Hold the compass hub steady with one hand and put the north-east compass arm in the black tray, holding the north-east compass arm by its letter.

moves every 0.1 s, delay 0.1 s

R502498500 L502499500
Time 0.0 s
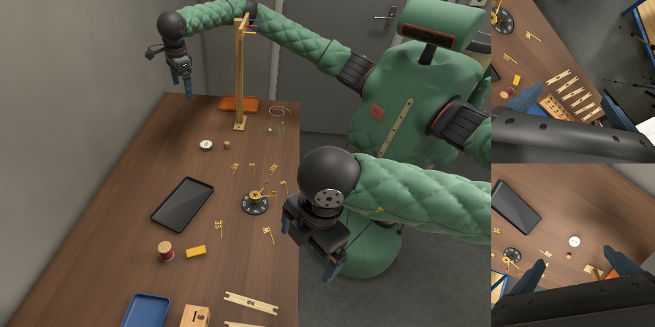C543 R446624480500600500447500585110e506588591 L532624322500600500553500415110e657589310

R502497500 L502497500
R501493500e496496492 L501494500e492498501
R501489500e496491492 L501489500e492493501
R502484500e496486492 L501484500e492488501
R502481500e496483492 L502481500e492485501
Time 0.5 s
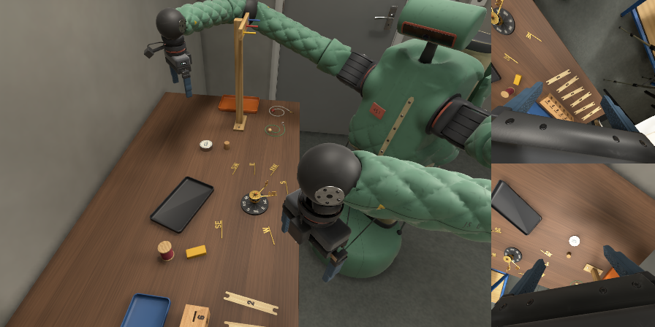C543 R446622480500600500447500585110e506586591 L531622322500600500553500415110e657587310

R501475500e496479491 L502477500e492481501
R502473500e496478491 L502474500e492480502
R502474500e496479491 L501474500e491481502
R502476500e496480491 L501476500e491482502
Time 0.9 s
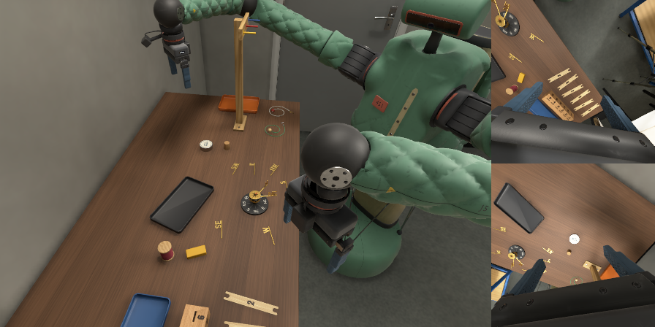C543 R446611480500600500447500585110e506575591 L532611322500600500553500415110e657576310

R501478499e496481491 L501479500e492483501
R501478499e496481491 L502479500e492483501
R502479500e496481492 L502480500e492483501
R502480500e496481493 L502480500e492483501
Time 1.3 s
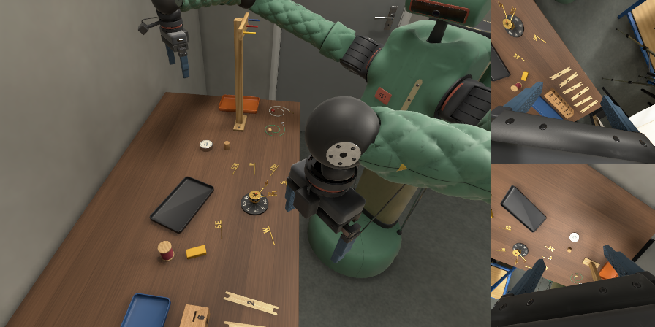C543 R446602480500600500447500585110e506566591 L532602322500600500553500415110e657567310

R502478500e496480492 L502478500e491482501
R502478500e496480492 L501479500e491482501
R502477500e496479492 L501478500e491481501
R501477500e496479491 L502477500e491480501
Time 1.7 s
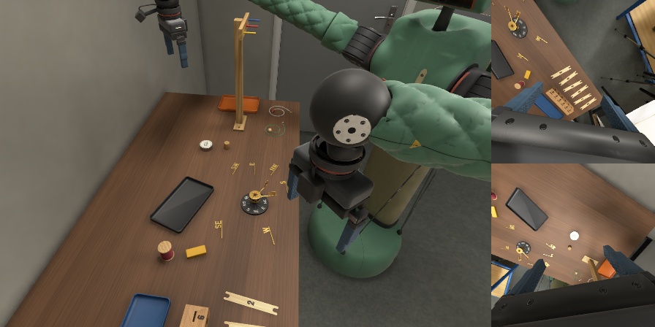C543 R446594480500600500447500585110e506557591 L531593322500600500553500415110e657558310

R501476500e496479491 L502476500e492480502
R502477500e496480491 L502478500e491482501
R502476500e496479491 L501477500e491482501
R502477500e496480491 L502477500e491482501
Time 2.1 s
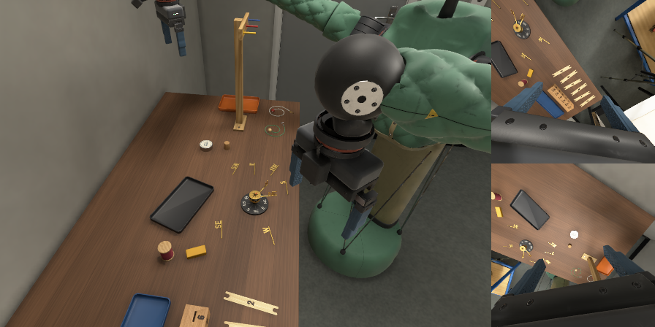C543 R446585480500600500447500585110e506550591 L532585322500600500553500415110e657551310

R502479500e496481491 L502479500e491482501
R502479500e496481491 L502480500e491483501
R501479500e496481491 L501479500e491483501
R501477500e496480491 L501478500e491482501
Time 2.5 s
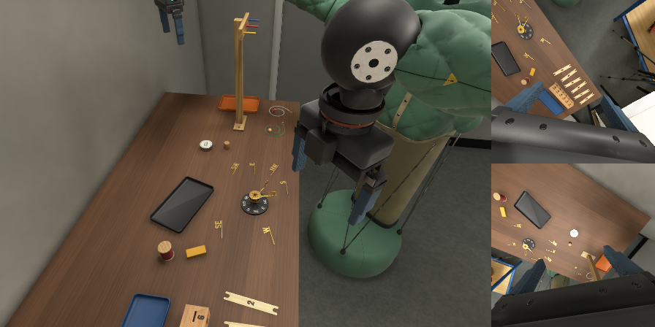C543 R446577480500600500447500585110e506542591 L532576322500600500553500415110e657542310

R502477500e496479491 L502478500e491481501
R502477500e496479491 L502478500e491482501
R502477500e495480491 L502477500e491481501
R502477500e495479491 L502478500e491480501
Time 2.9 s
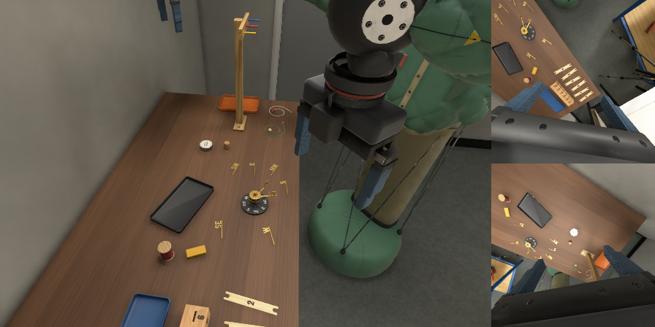C543 R446568480500600500447500585110e506533591 L531567322500600500553500415110e657534310

R502481500e495479491 L502481500e491481501
R502485500e496483491 L502486500e491486501
R502489500e496489491 L502490500e491492501
L502494500
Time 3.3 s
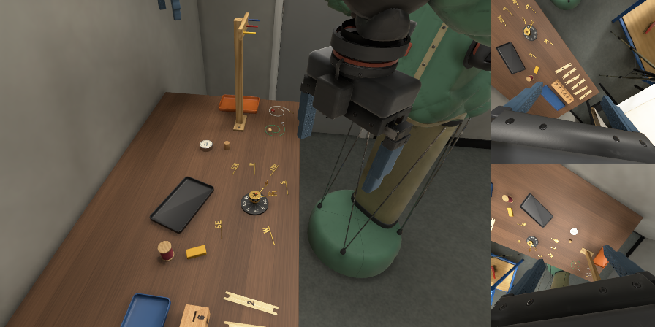C543 R446560480500600500447500585110e506524591 L531560322500600500553500415110e657525310

hold
hold
hold
R502497500 L502498500
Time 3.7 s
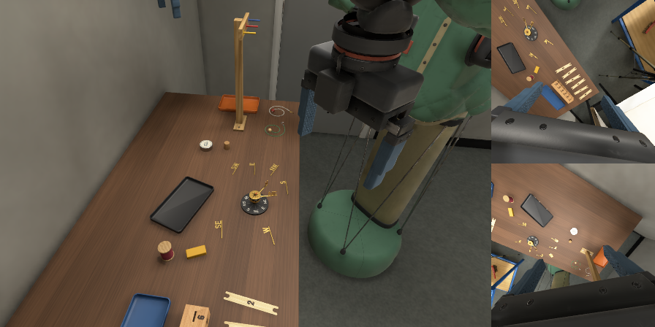C543 R446559480500600500447500585110e506523591 L531559322500600500553500415110e657524310

hold
Re498492490
Re502482489
R502497499e504476488
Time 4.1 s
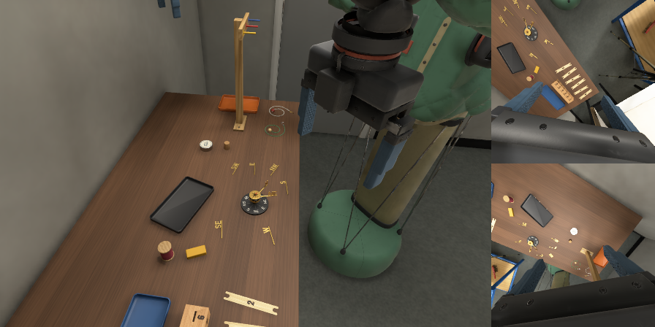C543 R446559480500600500447500585110e506522591 L531559322500600500553500415110e657524309

Re505476487
Re506474486
Re506475485
Re506475484
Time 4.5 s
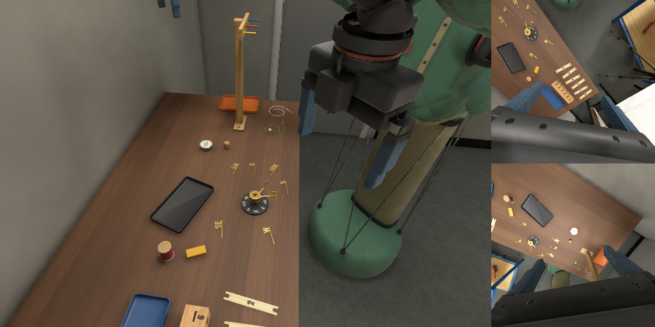C543 R446559480500600500447500585110e511511590 L532559322500600500553500415110e657524309

Re506475483
Re507474482
Re507474480
Re504481482
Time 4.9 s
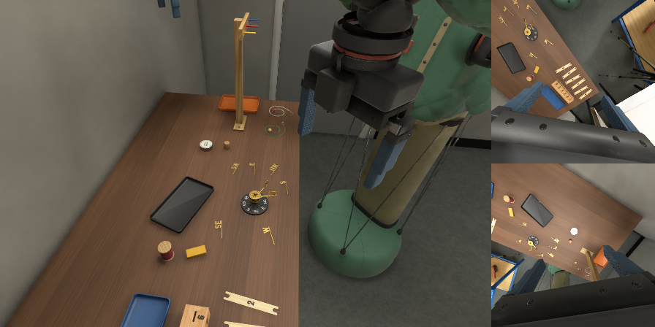C543 R446559480500600500447500585110e516500588 L531559322500600500553500415110e657524309

hold
hold
R501499501
hold
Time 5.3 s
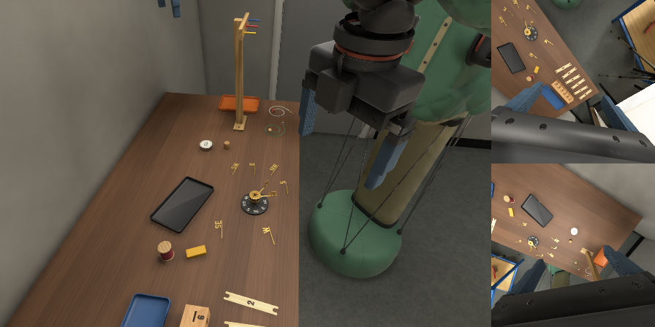C543 R446559480500600500447500585110e518495586 L532559321500600500553500415110e657524309

hold
R508505496500501500460e490509491 L500506506501499499460
R515512490500502500460e485518493 L498514512503498498460
R521522484500502500460e479529494 L495524518505497496460
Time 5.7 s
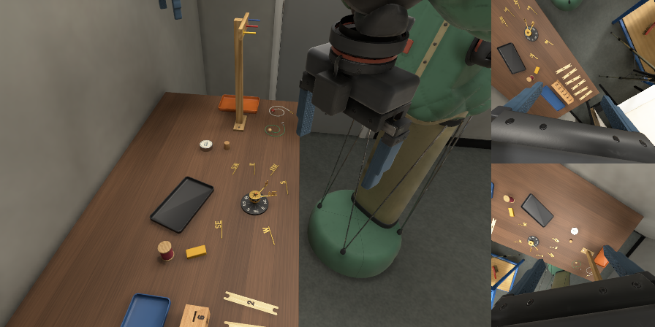C543 R448562478500600500448500585091e516498586 L531562324502600502555501416095e656525309

R525529479500503500460e475537494 L492531523506496494465
R528534477500504500460e473542492 L491537527507496493500
R529534476500504500475e475540489 L491536528508495494500
R531534476499504500500e481527484 L492536529508495494500
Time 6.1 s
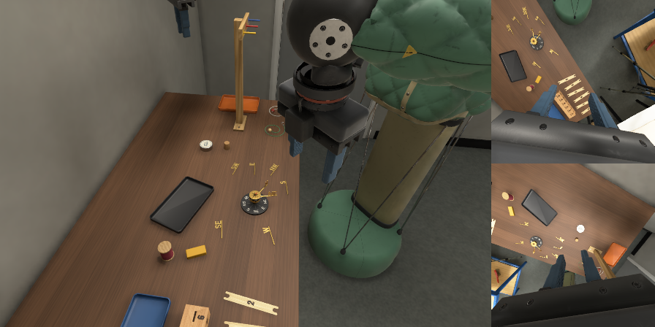C543 R458574470500600501452499588026e509510587 L527575333510599511559503419060e649528310

R533534475499504500500 L493536529508495493500
R533533475500504500500 L494536528508495493500
R533534474500504500500 L493537528508495494500e470523506
R531534474499504500500 L492537527508495494500e471522507
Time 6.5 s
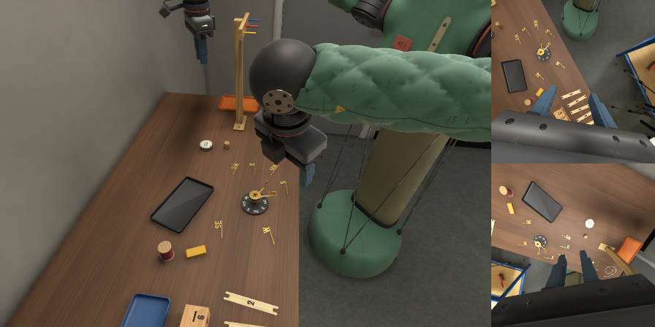C543 R471590459500600501457499590026e504518582 L523591346518595523566506425060e640536311

R530535475499504500500 L491536528508495493500e470525508
R530536476500504500500 L492538529508495493500e468527509
R530536476500504500500 L492537529507495494500
R530536475500504500500e487508463 L492537528508495494500
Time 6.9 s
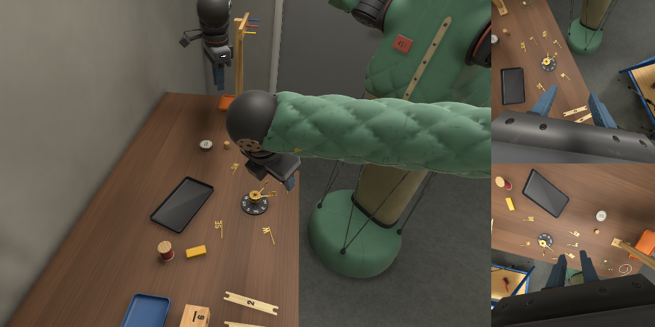C543 R483605448500600500463500593026e500519572 L519608358526590536571507430060e631545313

R531535476499504500500e488509461 L492536528508495493500
R530534476499504500500e489510461 L493536527508495493500
R529535476500504500500e489511458 L493536529507495494500
R529537476500504500500e489514456 L493537529507495494500
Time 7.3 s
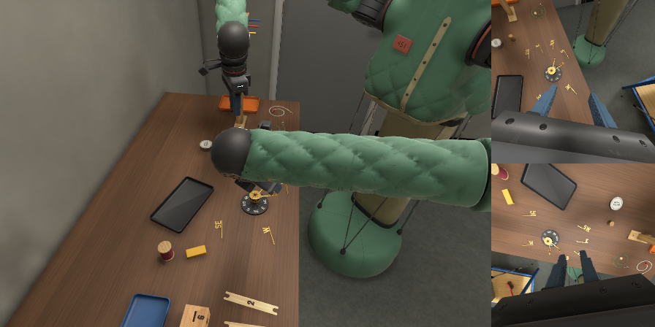C543 R496621438500600500469500595026e496521559 L515624369532582548577507437060e622556316

R529537476500504500500e489517456 L492537529508495494500
R528537477499504500500e491518456 L492536527508495494500
R529538476499504500500 L493537529508495493500
R527537477499504500500 L494536528507495494500
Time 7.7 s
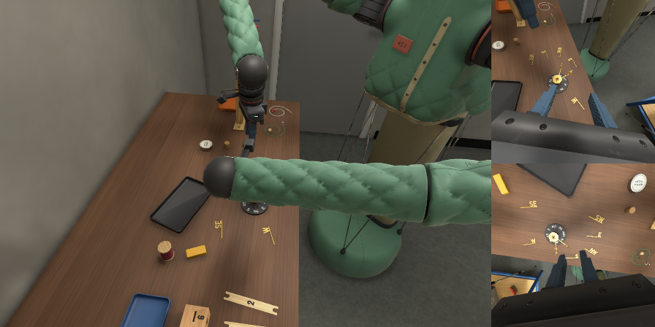C543 R507638428500600500475500597026e493525542 L511641382535573559582506443060e613569320

R527539478500504500500 L494537528507495494500e476537520
R527540478500504500500 L494537529508495493500e477538522
R525540478499504500500 L495537528508495493500e478539523
R522538481499504500500 L496535526507495494500e481538522
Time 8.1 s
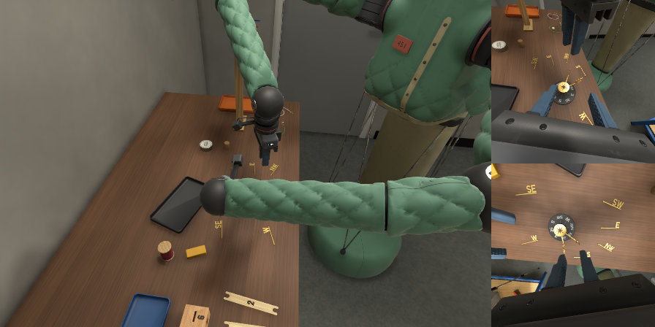C543 R518656418500600500480500598026e491533525 L507657394538561569586503450060e606582326

R517534485500503500500 L497529522506496495500
R513530489500503500500 L500525519505497496500
R508523492e500520480 L502519514504497497500
R505517496499501501500 L502513511
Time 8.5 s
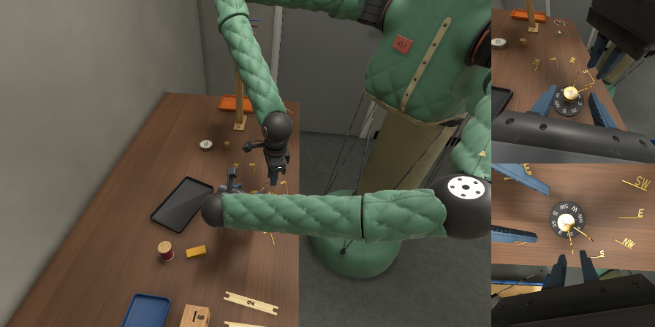C543 R525672411500600500485500599026e491544509 L506671403538551577589501455060e602597333

R502510498 L502507507501499499500
R500504500500501500500 L501502503
R500500501 L501500501
hold
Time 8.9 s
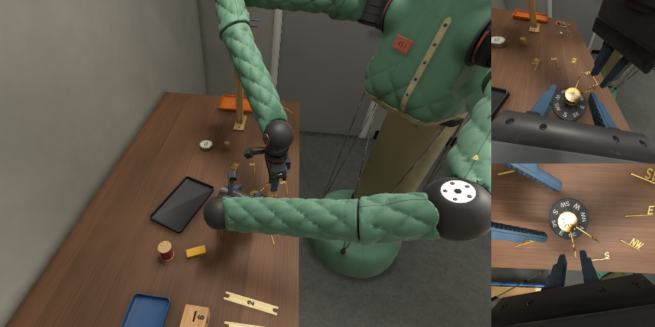C543 R525675410500600500486500599026e491546508 L506673405538550578590500456060e601599334

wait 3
R502498501 L502497501
R502497501
hold
hold
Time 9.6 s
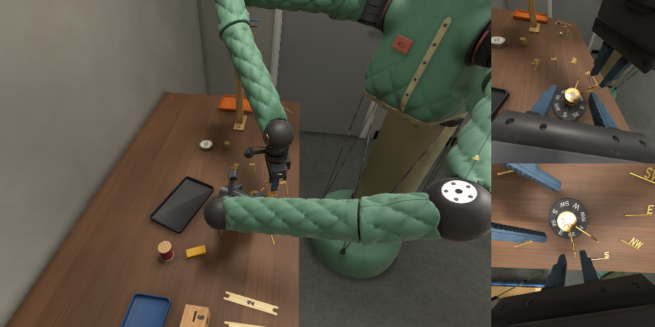C543 R526674411500600500486500599026e491545508 L507673405538550578590500456060e602599333

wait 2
R501500501e499506496 Le492503509
Re499504496
Re499503494 L501499500e492501511
Re499503494 Le492501512
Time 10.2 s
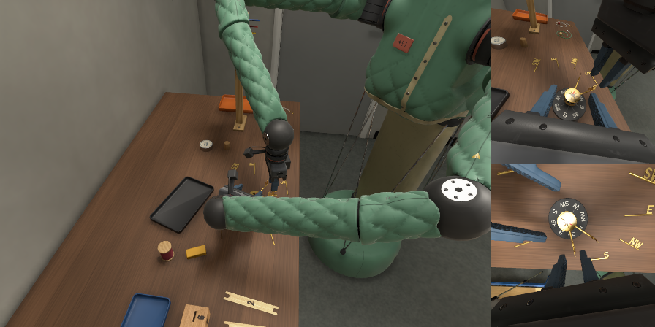C543 R525675411500600500486500599026e491545507 L507673405538550578590500456060e601598334

Re499501493 Le491499513
Re500501492 Le491498513
Re500501492 Le491497514
Re500500492 L501499501500500500500e490497515
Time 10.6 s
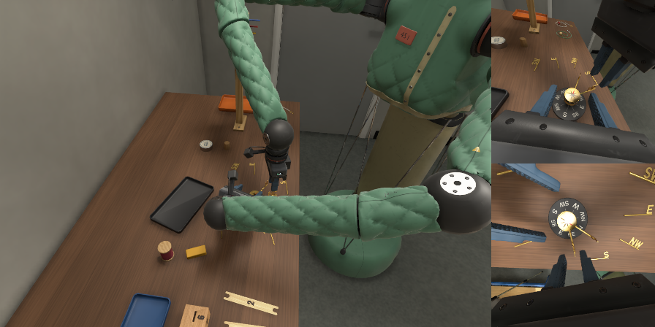C543 R526675411500600500487500599026e491543506 L507673405538550578590500456060e601595335

Re500500492 Le490498516
Re500501492 Le491498516
Re500500493 Le491497516
Re500501493 Le491497517
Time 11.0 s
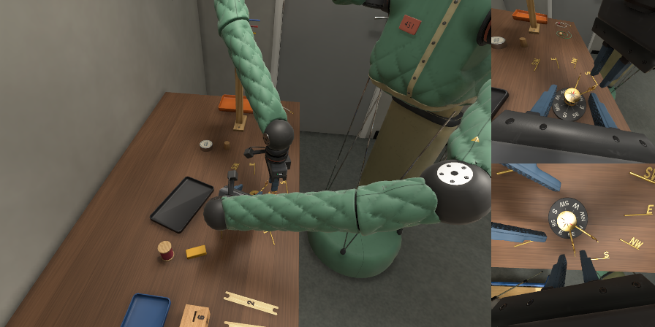C543 R526675411500600500486500599026e491540503 L507673405538550578590500456060e600592338

Re501500492 Le490496518
Re501500492 L501498501e490497518
Re501502494 Le491499516
R501498501e501503495 Le491500515
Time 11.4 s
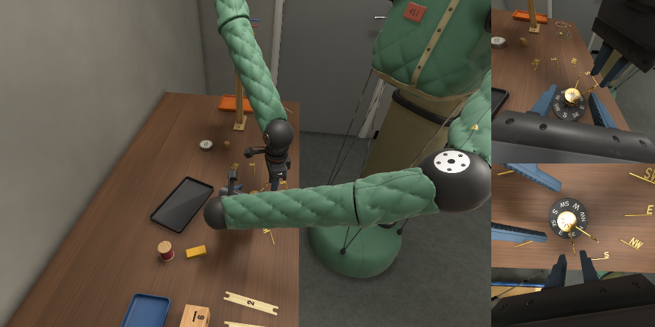C543 R525675411500600500486500599026e491537500 L507673405538550578590500456060e598587342

Re501503496 Le492502514
hold
hold
L501497501
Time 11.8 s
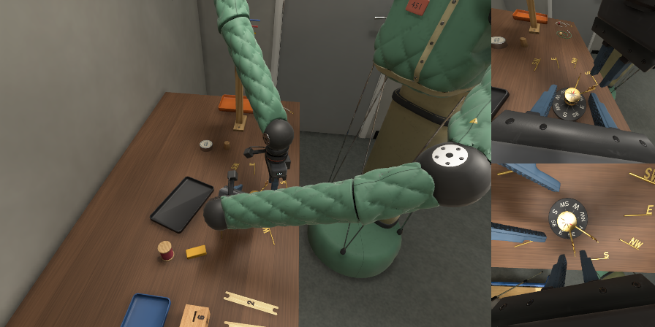C543 R525675411500600500486500599026e491536500 L507673405538550578590500456060e598586343

hold
hold
R502499501 L502500501
R505503502e499513500 L505506503
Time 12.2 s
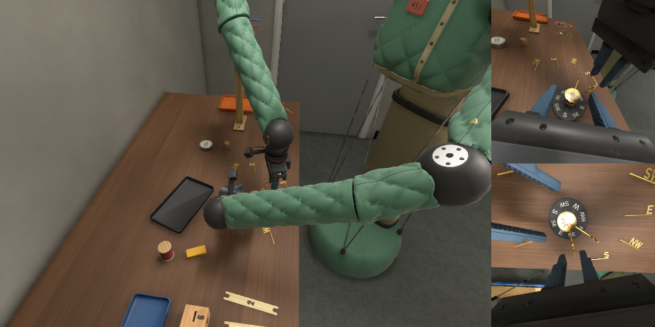C543 R525675411500600500486500599026e491536500 L507673405538550578590500456060e598586343

R507507502e499521503 L508512505e494510512
R506507502e499524505 L509517508e495515515
R503503501e499520506 L508518510e494518517
Re499518507 L507518511e493518518
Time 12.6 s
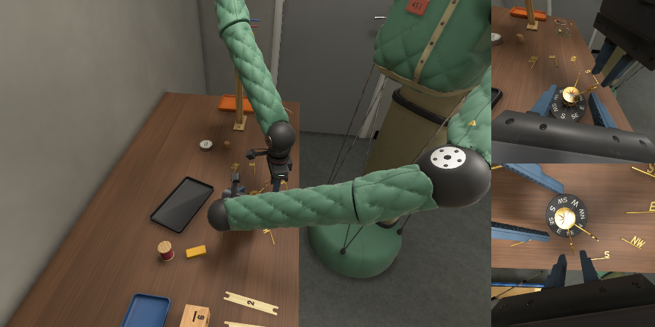C543 R527677411500600500487500599026e491541502 L509678406538550578590500456060e598588344

R501499501e499517507 L506516510500500500500e493516517
L504511507
L504507504
L503502502
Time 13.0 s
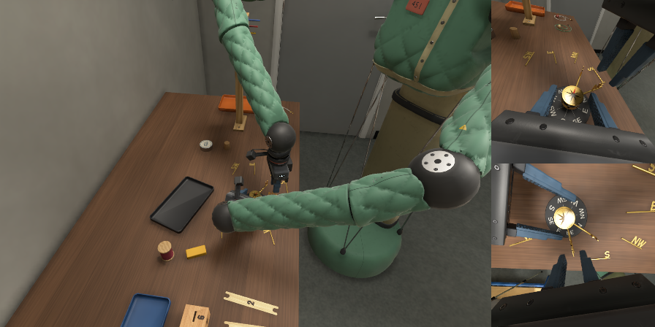C543 R527678412500600500486500599026e490546505 L511685410538550578590500456060e598593347

L502500501
hold
hold
R500505500 L501498500500500500460
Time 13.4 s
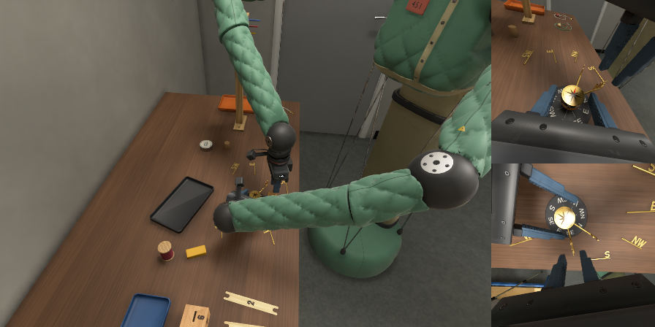C543 R527678411500600500487500599026e490546505 L511686411538550578590500456060e599594347

R499512500 L501498500500500500460
R498516500 L501499500500500500460
R499514500 L501499501500500500460
R500511501e502519499 L501499501500500500490
